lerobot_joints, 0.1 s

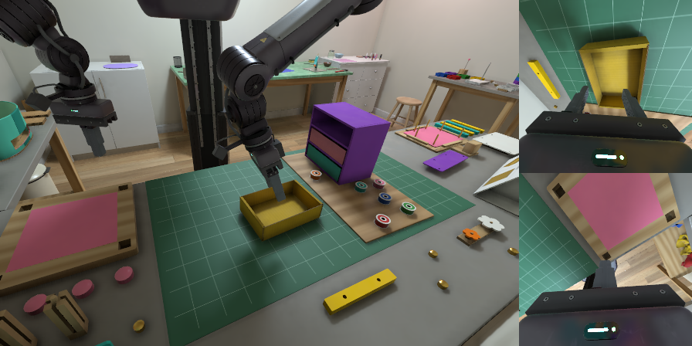R joints 44 51 -69 112 -84 -32 149, 357 -196 162, 0 0 -100, -10 -100 0, 0. L joints 71 31 -112 90 -75 -32 78, 424 232 103, 9 36 -93, -96 -21 -17, 62. Torso joints 916. Base. Camera 879 157 455, -83 6 -56, 4 100 5
{"right_j1.pos": 43.8, "right_j2.pos": 51.1, "right_j3.pos": -69.2, "right_j4.pos": 111.8, "right_j5.pos": -83.8, "right_j6.pos": -31.8, "right_j7.pos": 149.2, "right_grip.pos": 0, "left_j1.pos": 70.7, "left_j2.pos": 31.4, "left_j3.pos": -111.8, "left_j4.pos": 89.9, "left_j5.pos": -74.8, "left_j6.pos": -31.5, "left_j7.pos": 78.3, "left_grip.pos": 57, "t1.pos": 915.5, "forward.pos": 0.0, "left.pos": 0.0, "turn_left.pos": 0.0}

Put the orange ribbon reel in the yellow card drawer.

{"right_j1.pos": 43.8, "right_j2.pos": 51.1, "right_j3.pos": -69.2, "right_j4.pos": 111.7, "right_j5.pos": -83.9, "right_j6.pos": -31.7, "right_j7.pos": 149.3, "right_grip.pos": 0, "left_j1.pos": 70.7, "left_j2.pos": 38.1, "left_j3.pos": -115.8, "left_j4.pos": 98.1, "left_j5.pos": -74.5, "left_j6.pos": -35.0, "left_j7.pos": 76.5, "left_grip.pos": 57, "t1.pos": 915.0, "forward.pos": 0.0, "left.pos": 0.0, "turn_left.pos": 0.0}
